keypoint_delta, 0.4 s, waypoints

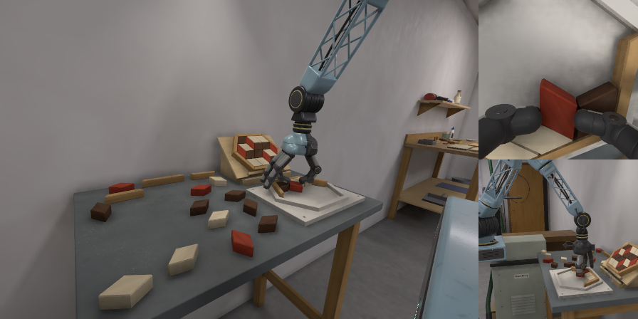R 208 250 719, -1 100 0, -99 -1 -10, 30, tips 0 -28 158, 30 104 172, 0 25 160, -30 103 172. Base. Camera 295, 2 24 97, 100 -7 0

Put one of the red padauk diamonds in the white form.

R498500501487500501517501503t500503499i500503498m500496499r500503498 B500500500
